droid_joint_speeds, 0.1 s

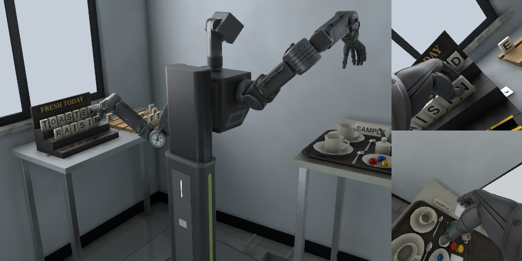R joints 33 131 -11 104 129 -69 3, 360 -439 420, 0 0 -100, 100 0 0, 81, tips 13 -10 103, 18 89 104, 3 90 105, -11 90 102, -24 88 86. L joints -11 17 121 110 22 -70 -17, -119 699 87, -4 44 -90, 11 -89 -44, 12, tips 12 -27 104, 20 -52 105, 6 -51 106, -9 -36 47, -18 -35 43. Torso joints 677. Base. Camera -1222 -1163 713, 67 67 -32, 70 -71 -3

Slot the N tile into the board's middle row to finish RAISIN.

[0.01, 0.00, -0.01, 0.01, 0.00, 0.01, 0.00, 0.00, 0.000, 0.000, 0.000, 0.000, 0.000, 0.000, 0.000, 0.000, 0.000, 0.000, 0.000, 0.000, 0.000, 0.000, 0.000, -0.04, 0.04, -0.14, 0.15, -0.11, -0.13, 0.22, 0.74, -0.001, -0.011, 0.000, 0.000, 0.000, 0.000, 0.000, 0.000, 0.000, -0.003, 0.007, 0.048, 0.000, 0.020, 0.040, 0.003, 0.000, 0.000, 0.00]
